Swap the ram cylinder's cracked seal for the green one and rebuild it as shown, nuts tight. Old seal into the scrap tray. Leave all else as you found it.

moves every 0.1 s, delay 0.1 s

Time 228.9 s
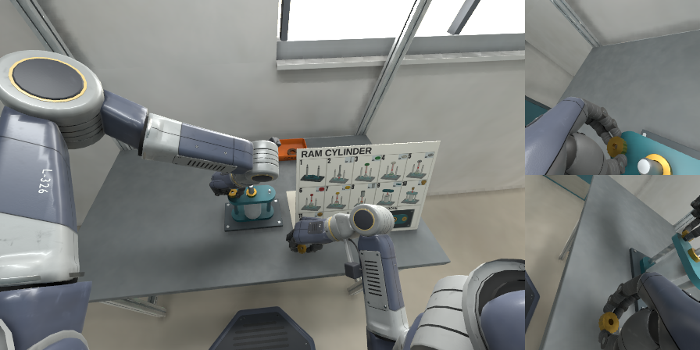C550 R530648305500600500403500526020t515529624i523565625m506565625r490543556l478542551e559632234 L479623338500600500579500438020t516470624i523435624m506436624r491460558l479460553e436534309 E495550

Rt500515496 L499499499500555500500r499499499l500499499
L499500499500555499500e446502478
L499499499500555499500e446504472
L499499499500551500500t500483494r500498499l500499499
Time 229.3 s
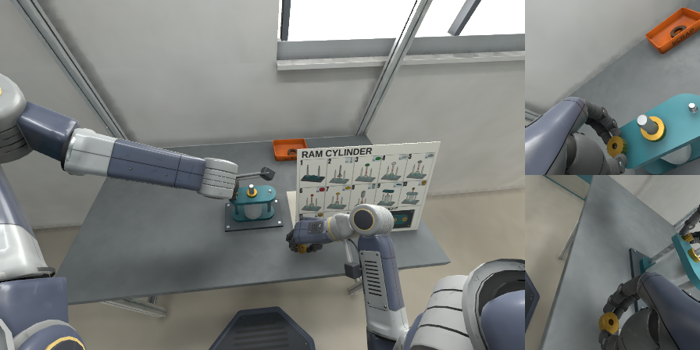C550 R530648305500600500403500526020t514529624i523564625m506565625r490543556l478542551e560632234 L479623337500600499497499400020t516469623i523434625m506435624r490459557l478459552e409534299 E495550

L500499500501542499500e464506476
L500499499500534499500e474509482
L500499499500531499500e480510486
L500500499500529499500e485512490
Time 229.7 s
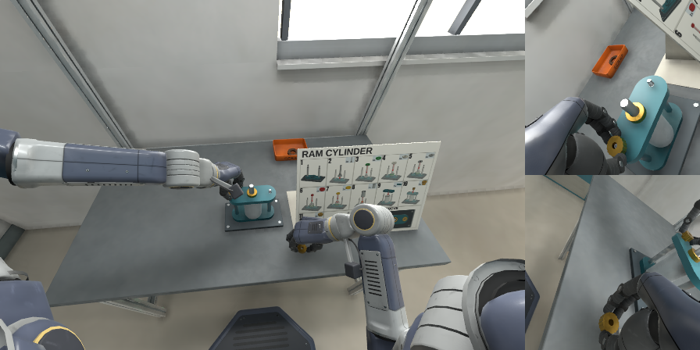C550 R530648305500600500403500526020t514529624i523564625m506565625r490543556l478542551e560632234 L478623337499600500448499414020t516469623i523434625m506435624r490457556l478458551e399536292 E495550

L500499499500527500500
L500499500500526500500
L500500500500525500500e487536497
L501499500501528500500e486557497
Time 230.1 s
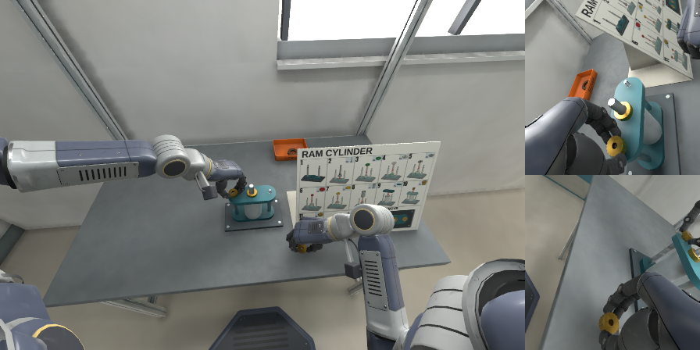C550 R530648305500600500403500526020t514529624i523564625m506565625r490543556l478542551e560632234 L478623338499600500416499446020t516469623i523434625m506435624r490457556l478458551e392545289 E495550

L501499499501534500500t499484495e492568498
L501499499500539500500e506565505
L501500499500544500500e520547515
L501500499500550501500
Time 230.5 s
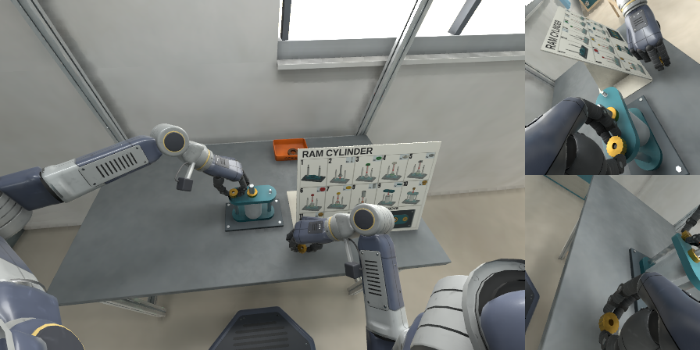C550 R531648305500600500403500526020t514529624i523564625m506565625r490543556l478542551e560632234 L479623338500600500400500491020t515469623i523434625m506435625r490457556l478458551e392566289 E495550

L501499499500555501500
Rt502516495i499491497m500492497 L501500499500556501500t501484495e544495534
L501499499500544500500t501492498i500503499m500504499
L501499498500525501500t501500500i500499500m500499500
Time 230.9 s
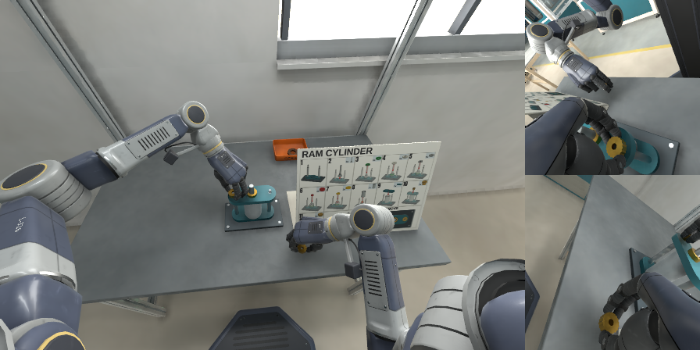C550 R530648304500600500403500526020t514529624i523564625m506564625r490543556l478542551e560632234 L478623338501600500424500565020t514470623i523435625m506435624r490457556l478458551e407572300 E495550

L500499498501511501500t500501500i500498500m500498500
L499499498501504501500t499502499i500496500m500496500
Lt499502499i500496500m500496500
L500500500i500499500
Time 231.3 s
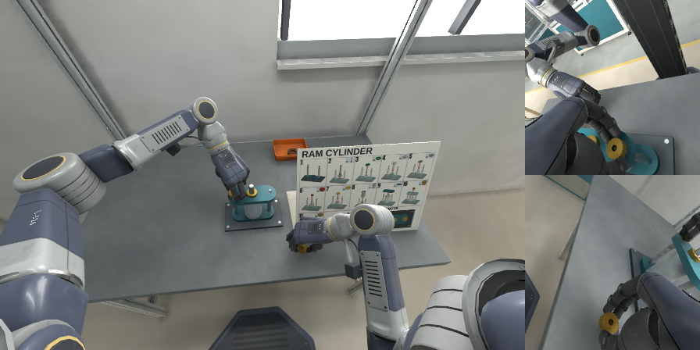C550 R530648304500600500403500526020t514529624i523564625m506564625r490543556l478542551e560632234 L478623338501600500435500576027t514473623i523431625m506432625r490457556l478458551e413571304 E495550

hold
L500500499500485501500t500502500i500500501r500502502l500501502e488500493
L499500499500462501500t501503501m500499500r500501504
L498500498500448500500i500498500r500503505l501502505e458505470
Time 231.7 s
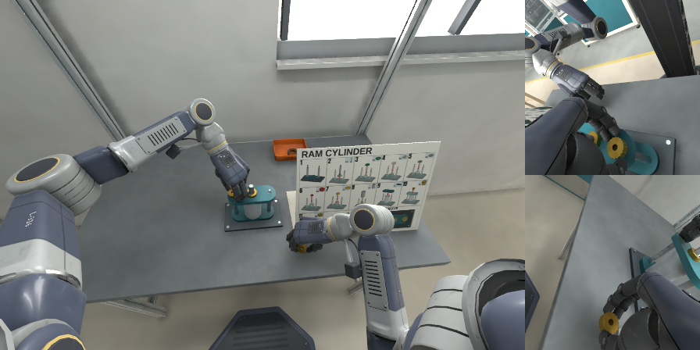C550 R530649304500600500403500526020t514529624i523564625m506564625r490543556l478542551e559632234 L478623338499600500417499556031t514476623i523430625m506430625r490459558l478459552e406572300 E495550

L499499498501444499500m500499501r500501506l500501503
L500498498501447499500l501502503e466495470
L501498500501453499500r500499503l501501503e475482478
L502500500500458499500r500500502e484471487
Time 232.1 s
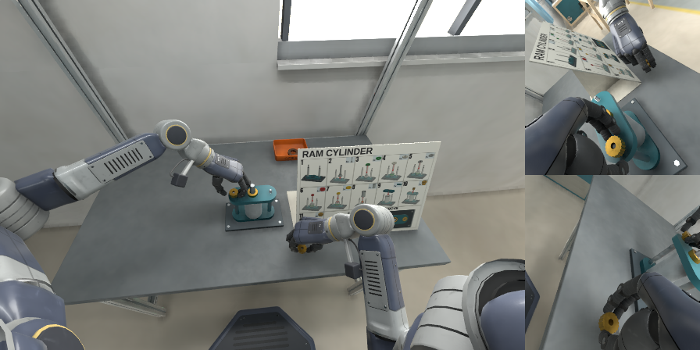C550 R531648305500600500403500526020t514529624i523564625m506564625r490543556l478542551e560632234 L478623338499600500401499489033t515477624i523429625m506429625r490460563l479461556e394571291 E495550

L502500499500461499500r500500502l500500502
L501499498500464500500e496483496
Re499500501 L500499497500466500500l500500501e500498500
L500500498500465500500
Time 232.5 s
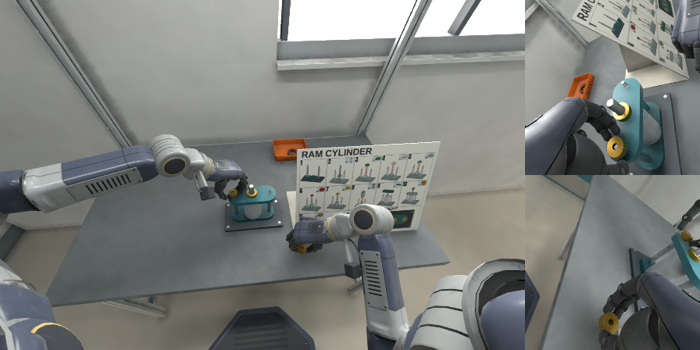C550 R530649305500600500403500526020t514529624i523564625m506564625r490543556l478542551e560632234 L478624337499600500426499432034t515477624i523429625m506429626r490460566l479461559e389561287 E495550

L501500499500463500500
L501498501500462500500
L501499500500457500500
L501500499500450500500e536513531
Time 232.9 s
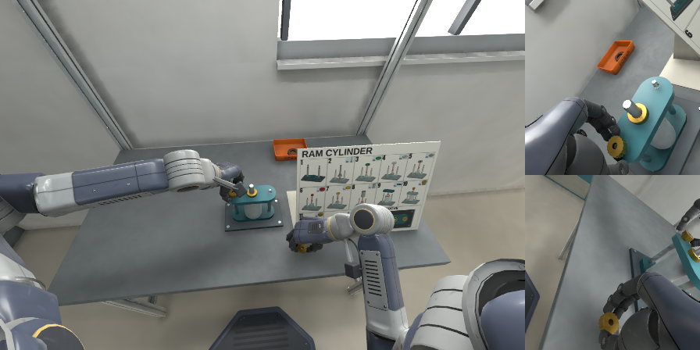C550 R530648305500600500403500526020t514529624i523564625m506564625r490543556l478542551e560632234 L478623337500600499468499405034t515477624i523429625m506429626r490460566l479461559e393563290 E495550

L501499500501445500500e546512535
L501499500500443501500e553511534
L501501499499443501500e553499530
L500501498499444501500i500499501m500501500e553476526
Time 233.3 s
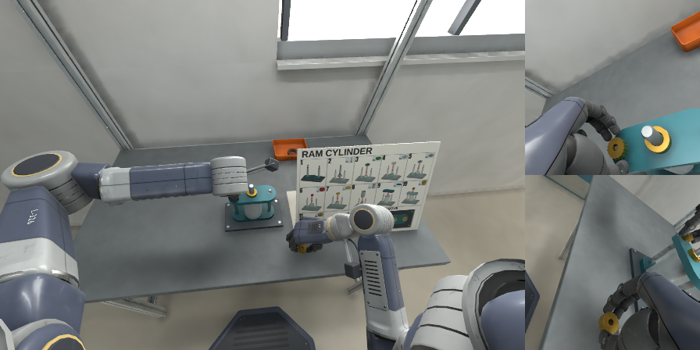C550 R530648305500600500403500526020t514529624i523564625m506564625r490543556l478542551e560632234 L479623338502600500548499412034t515477624i523429625m506429626r490460566l479461559e410569304 E495550

L500500498499444501500t500499500m500502499e550461521
L500498499499443501500t501492499i500504500m500505499r500500499l500500499e546457513
L499498499499443501500t500493501i500508500m500505500r500500501l500500501e542461507
L500498499499444500500t500492501i500506500r500500501l500500501e537466502
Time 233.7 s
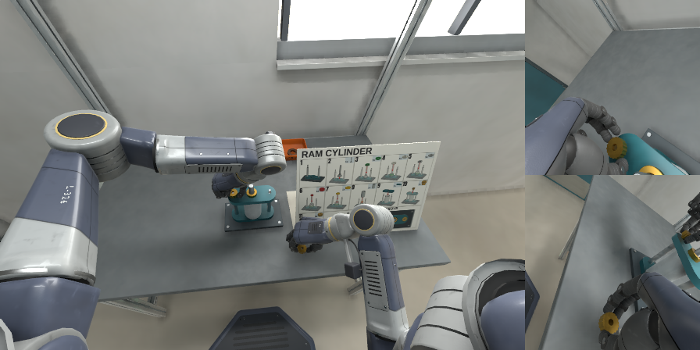C550 R530648305500600500403500526020t514529624i523564625m506564625r490543556l478542551e560632234 L478623338500600501598500478027t515473624i523430626m506432625r490460565l479461559e431555312 E495550

L500498500499458500500t500503501i500506500m500504501e526477500
L500498500499480500500i500503499m500505500
Lt501490497i500505498m500504498r500500499l500500499
L500499498500500499500t502480494i499508497m500507496r500500497l501500497
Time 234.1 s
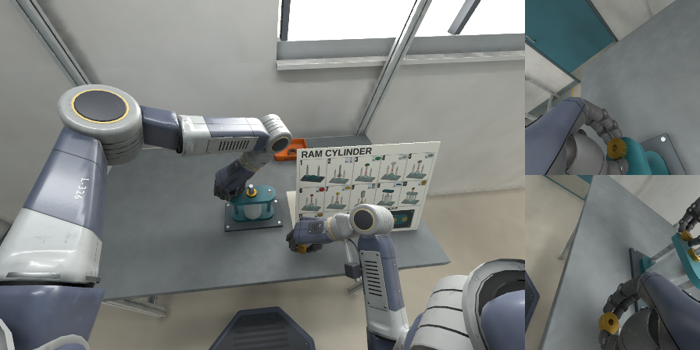C550 R530649304500600500403500526020t514529624i523564625m506564625r490543556l478542551e560632234 L479623338500600500596500527022t515473625i524436625m506436626r490460566l479461560e442546313 E495550

L501499498500515499500t502475492i498510497m500509495e503484497
L500499499500537500500t502477493r500500497l501499497e500473494
L499499498500551500500t501479493i498511497r500500497l501500497
L499499498500554500500r500500497l500500498
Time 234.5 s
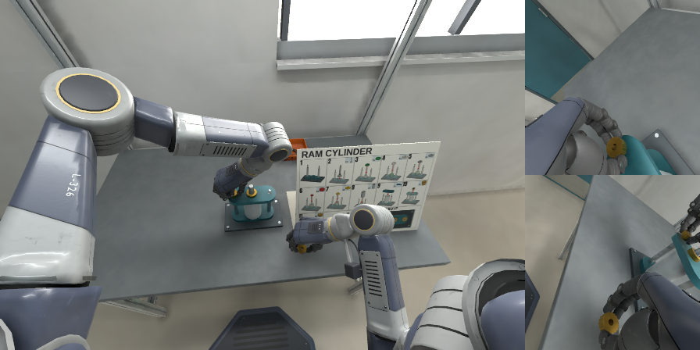C550 R530649304500600500403500526020t514529624i523564625m506564625r490543556l478542551e560632234 L479623338500600500599500490020t516470624i523436625m506436625r490460563l479460556e442540311 E495550

L499499499500555500500r500500497l500500498
L499499499500555500500
L499499498500555500500r500500497l500499498e453499487
L499499498500554500500
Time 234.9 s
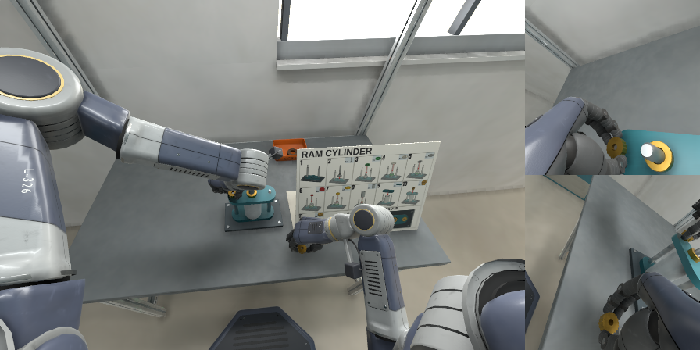C550 R530649305500600500403500526020t514529624i523564625m506564625r490543556l478542551e560632234 L479623338500600500559500419020t516471624i523436625m506436625r491460560l479460554e431533308 E495550

L499499498500554499500e446503476
L499499498500555499500r499499498l500499499
L499499499501549499500e458502473
L499499499500538499500e468507479
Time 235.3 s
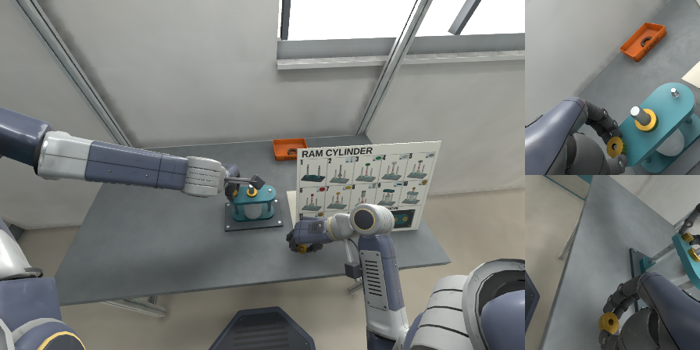C550 R530648304500600500403500526020t514529624i523564625m506564625r490543556l478542551e560632234 L479623337499600500481499402019t516470624i524436626m506436625r490459557l479459552e409533298 E495550

L499499499500532500500t500480494i498513496r500498499l500499499e474512484
L499499499500530500500e479514487
L499499499500528499500e485512490
L499499499500526499500
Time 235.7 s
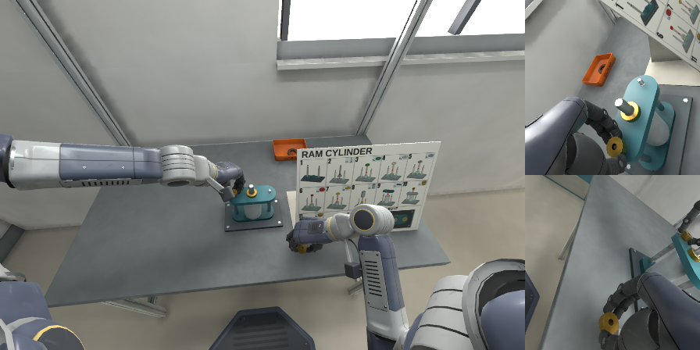C550 R530648304500600500403500526020t514529624i523564625m506564625r490543556l478542551e560632234 L478623337499600500436499423019t515470624i524436626m506435625r490457556l478458551e397537291 E495550

L499499500500525499500e487526495
L500499500499525500500e484548496
L499499500499529500500e488562497
L500499499500535500500e498566500
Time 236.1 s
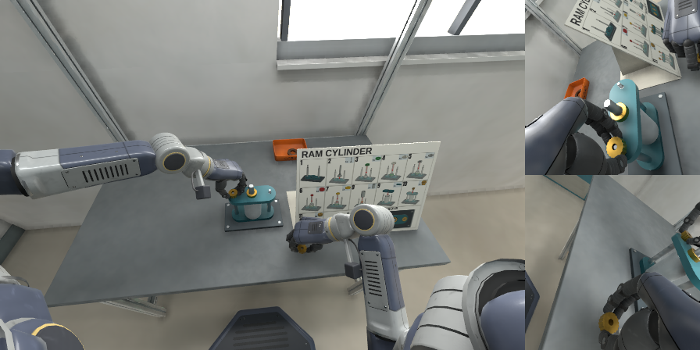C550 R530648305500600500403500526020t514529624i523564625m506564625r490543556l478542551e560632234 L478623338499600500411499454020t516470624i523436626m506436625r490457556l478458551e391549288 E495550

L500499499500540500500e511554508
L500500499500546500500
L500500498500552500500t497480493i499514495m500508497
L500500498500555501500e540501533
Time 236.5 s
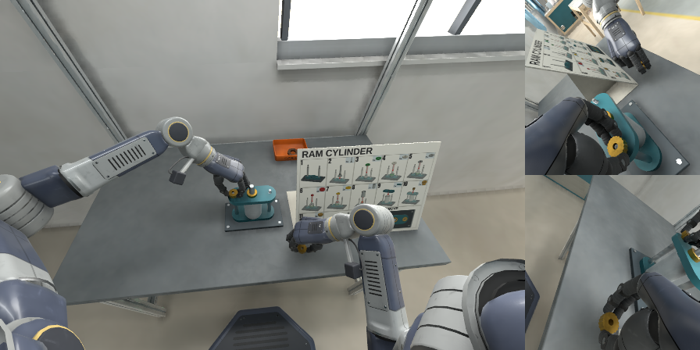C550 R530648304500600500403500526020t514529624i523564625m506564625r490543556l478542551e560632234 L479623338500600500401500515019t520470625i523435626m506437625r490457556l478458551e395571291 E495550

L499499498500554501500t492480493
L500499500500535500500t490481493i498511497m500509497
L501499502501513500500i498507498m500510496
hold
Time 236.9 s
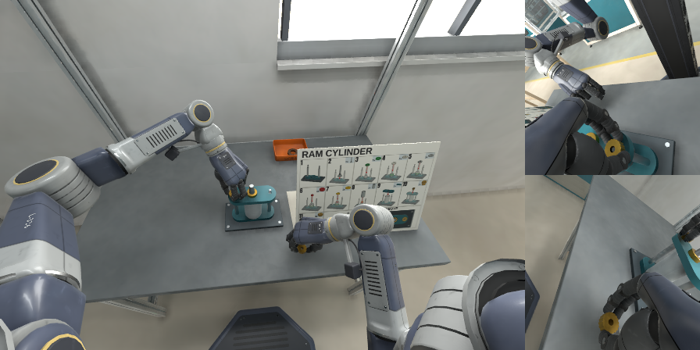C550 R530649305500600500403500526020t514529624i523564625m506564625r490543556l478542551e560632234 L478624337501600500429501570016t521469624i524439625m506435625r490457556l478458551e411572303 E495550

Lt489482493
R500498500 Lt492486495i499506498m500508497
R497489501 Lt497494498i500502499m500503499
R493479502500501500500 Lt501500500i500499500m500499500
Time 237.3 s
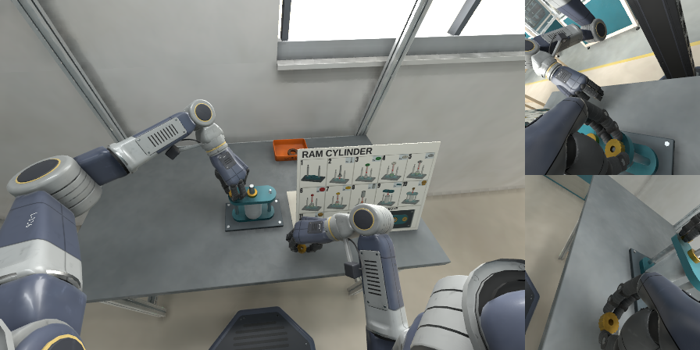C550 R530648305500600500403500526020t514529624i523564625m506564625r490543556l478542551e560632234 L478623337500600500429501571017t520469624i524439625m505435625r490457556l478458551e411571304 E495550

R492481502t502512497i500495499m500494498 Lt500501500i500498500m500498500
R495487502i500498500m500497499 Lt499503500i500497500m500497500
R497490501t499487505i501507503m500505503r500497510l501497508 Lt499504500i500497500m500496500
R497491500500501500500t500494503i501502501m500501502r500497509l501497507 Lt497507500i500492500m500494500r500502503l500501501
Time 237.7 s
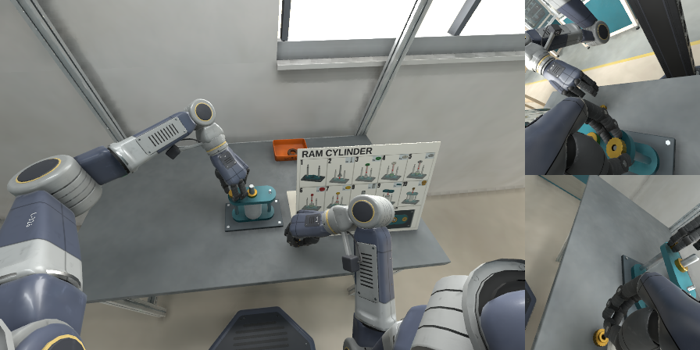C550 R527640306500600500404500527000t516543621i522557624m506557623r490542558l479541553e552633241 L479623338500600500429500571025t521473624i524434625m505432625r490457556l478458551e411571303 E495550

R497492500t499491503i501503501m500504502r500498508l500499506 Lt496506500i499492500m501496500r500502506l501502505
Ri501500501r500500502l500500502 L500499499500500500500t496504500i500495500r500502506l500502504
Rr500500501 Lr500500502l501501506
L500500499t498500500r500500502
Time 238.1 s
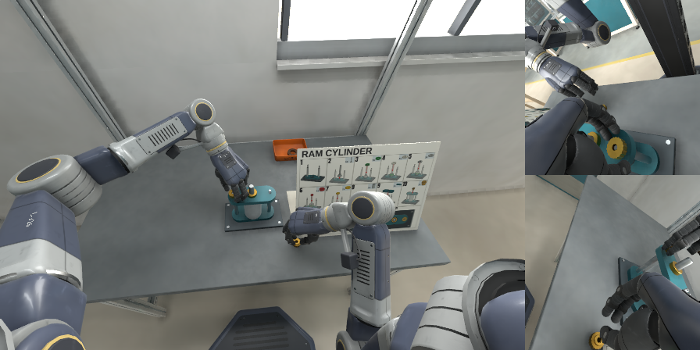C550 R526638306500600500404500527011t515534624i524560625m506560625r490540565l479539559e551633243 L479623338500600500429500571036t517478624i524427625m506428625r490460562l478460555e411571303 E495550

Rt500498501i500502501m500499500 Lr500500502l501501503
Rt499489502i499514502m499494496 L500499499t499500500
Rt500474503i498528502m499482476 Lr500500502l500500501
Rt500462500i496536499m500485461 Lr500500502
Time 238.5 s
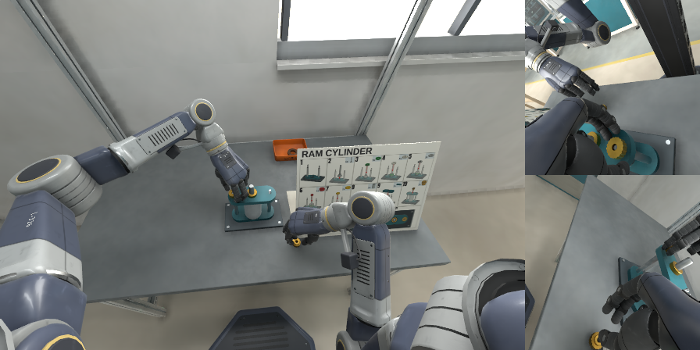C550 R526638306500600500404500527026t514522627i523575628m505551616r490540566l479539559e551633243 L479623338500600500429500571036t515479624i524427625m506428625r490460564l479461559e411571303 E495550

Rt501469497i494529496m501494461 Lr500500502
Rt500480496i494517496m501500478
Ri495506497m501499491
Rt500496499m500500495
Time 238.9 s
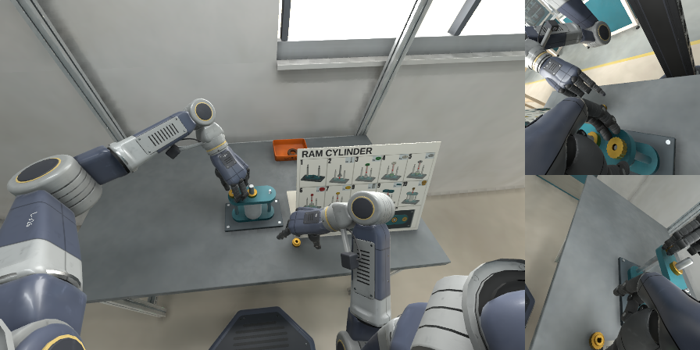C550 R526638306500600500404500527068t515491624i517604625m506544578r490540566l479539559e551633243 L479623338500600500429500571036t515479624i524427625m506428625r490460566l479461560e411571303 E495550

hold
Rt500501500i500499500 Lt500501500i500499500m500499500
Rt500509501i500484502 L500492499t500503500i500497500m500497500
Rt500512501i500482502 L500480499
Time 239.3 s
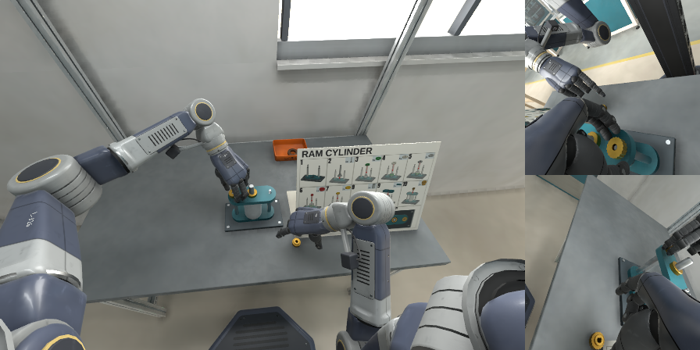C550 R526638306500600500404500527065t515492624i515600624m506544574r490540566l479539559e551634243 L479622338500600500429500571038t515480624i524426625m506427625r490460566l479461560e411571303 E495550

Rt500514501i500484501 L500468496499497497500
Rt500512500i500488500 L498461491497493493500e485492492
Rt500512500i500488500 L495464485495487487500e473501482
Rt500512500i500495500 L494473480494482481500e464517470
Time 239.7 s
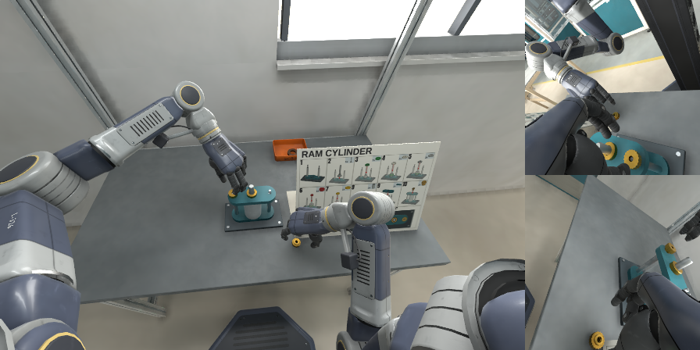C550 R526638306500600500404500527041t515506625i515581625m506544574r490540566l479539559e551634243 L478609335508600498424507565042t515481624i524424625m506425625r490460566l479461560e407568302 E495550

Rt500501500 L493479477492480478500e463529461
Rt500504500i500494500 L493481476492479477500e467534455
R501504501502496500500t500502500i500497500 L494482476492479478500
R503511505504490500500t500504500i500499500 L495482475492479478500
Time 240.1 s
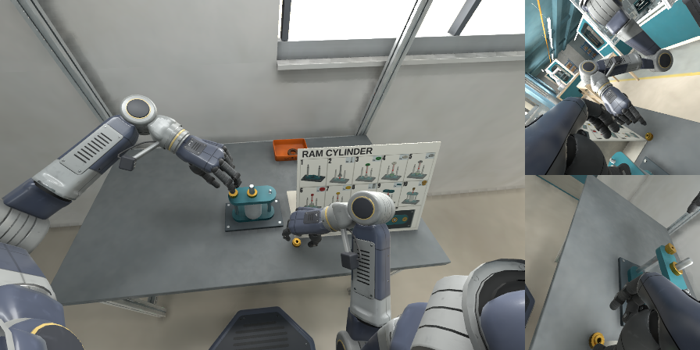C550 R526638306500600501404500527031t515513625i515575625m506544574r490540566l479539559e551633243 L477599326541591495416540537042t515481624i524424625m506425625r490460566l479461560e392578285 E495550

R504516508506485499500t500501500i500499500 L495483475491479478500
R504518510507482499500t501507499i501492499m500500499r500500499l500500499 L495483476492479478500e495540439
R504518510506482500500t500503500i500501500m500500501r500500501l500500501 L496485479493482481500e502534445
R504516508506485500500m500500501r500500501l500500501 L498488483495487485500e507527456
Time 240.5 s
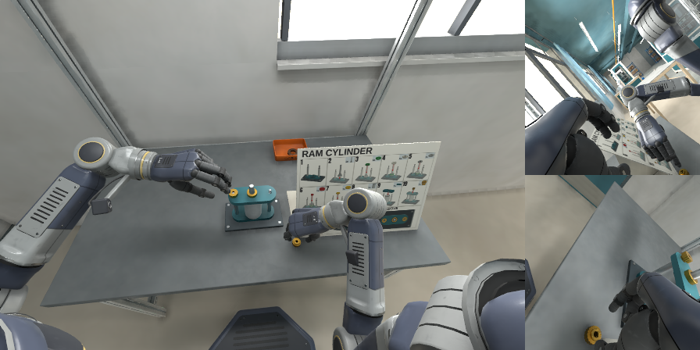C550 R528645311500600509400500503023t515519624i516571625m506544573r490540565l479539559e549634245 L475591316569573502427569504042t515481624i524424625m506425625r490460566l479461560e386596260 E495550

R504511505504490500500i499504500 L499492489497492491500
L501497495498497496500
hold
hold
